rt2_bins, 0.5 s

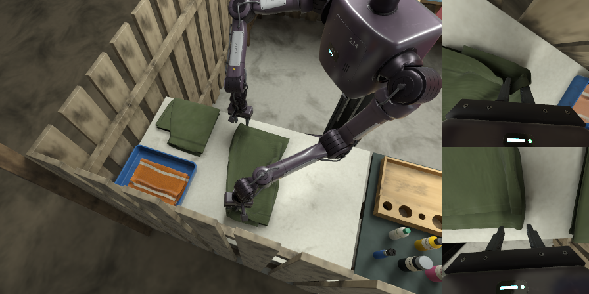R 426 -171 55, -4 3 -100, 74 -67 -5, 48. L 632 217 62, 28 -1 -96, 89 -36 26, 20. Base. Camera 685 505 1211, -9 -45 -89, -93 36 -9

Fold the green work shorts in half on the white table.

0 129 130 169 125 124 128 137 120 133 160 132 121 112 197 128 128 128
